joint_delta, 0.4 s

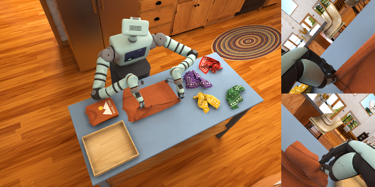R joints 64 48 -31 125 70 -123 103, 561 -152 955, 29 -1 -96, 96 -3 29, 0, tips 14 40 101, 23 46 105, 3 45 103. L joints 67 61 -49 120 57 -91 97, 589 170 896, 29 -1 -96, -96 3 -29, 0, tips 12 -33 104, 18 -42 105, 2 -40 104. Torso joints 158. Base. Camera 1153 -480 2098, -50 27 -82, 44 90 3

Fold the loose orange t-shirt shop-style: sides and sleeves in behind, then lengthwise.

R442506475585414494536500t502517490i493485493m501494497 L461506499543413505532500t504472486i497520489m502507496 B500500500
